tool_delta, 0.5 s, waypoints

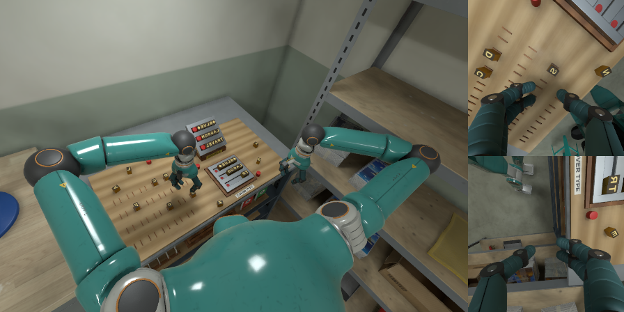R 318 683 520, 1 100 1, -57 -1 82, 32, tips 0 -25 146, 12 24 147, -12 24 147. L -83 706 451, 0 100 0, 94 0 -34, 32, tips 0 25 146, 12 -24 146, -12 -24 147. Base. Camera 1657, 10 75 66, 99 -14 0

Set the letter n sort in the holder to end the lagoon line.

R500500500500500500501t500500500i500499500m500501500 L517592514499500429499t500500500i500500500m500501499 B500500500
